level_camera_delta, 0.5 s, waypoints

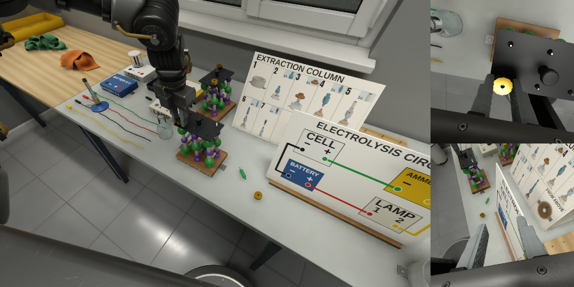R 400 224 209, -56 64 52, 68 0 73, 41. L -107 405 430, -1 100 -1, 83 0 -55, 23. Base. Head 13 50. Camera 593, 0 77 64, 100 0 0

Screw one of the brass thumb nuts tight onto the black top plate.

R500500501 L501499503500628499477 B500500500
